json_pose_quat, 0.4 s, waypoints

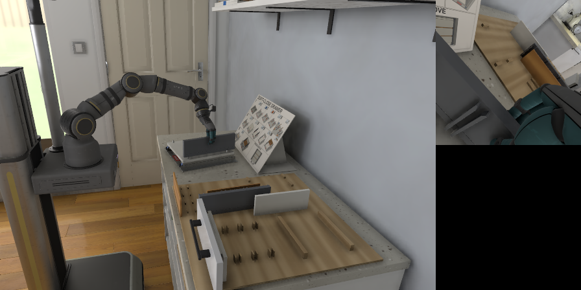R 594 79 114, -2 2 -100, 23 -97 -2, 11, tips 13 27 104, 17 50 105, 4 50 105. Base. Camera 303 -1212 627, 23 90 -37, 97 -24 2
{"arm": {"position": [0.594, 0.079, 0.114], "rotation": [0.011, -0.993, -0.114, 0.007], "gripper": 0.011, "thumb": [0.013, 0.027, 0.104], "index": [0.017, 0.050, 0.105], "middle": [0.004, 0.050, 0.105]}, "base": [0.000, 0.000, 0.000]}

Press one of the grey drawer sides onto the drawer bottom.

{"arm": {"position": [0.593, 0.075, 0.114], "rotation": [0.008, -0.994, -0.110, 0.009], "gripper": 0.000, "thumb": [0.014, 0.044, 0.098], "index": [0.017, 0.040, 0.102], "middle": [0.004, 0.044, 0.102]}, "base": [0.001, 0.001, 0.000]}
